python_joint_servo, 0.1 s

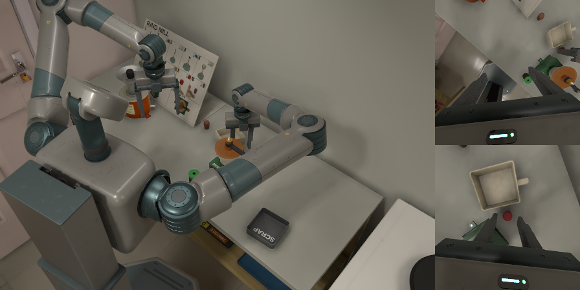R joints 96 30 -107 99 -87 76 -147, 613 -134 48, 0 0 -100, 57 -82 0, 53. L joints 130 29 -107 126 -59 75 -54, 423 97 270, 0 1 -100, 63 -77 0, 111. Torso joints 645. Base. Camera -386 -627 1217, 59 36 -72, 51 -86 0
right.servo_j([1.672, 0.521, -1.859, 1.730, -1.523, 1.319, -2.563])
right.gripper.move(0.053)
left.servo_j([2.278, 0.513, -1.873, 2.202, -1.028, 1.301, -0.938])
left.gripper.move(0.111)
torso.move(0.645)
base.move(0.000, 0.000, 0.000)

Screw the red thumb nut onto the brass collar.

right.servo_j([1.638, 0.512, -1.874, 1.718, -1.560, 1.295, -2.558])
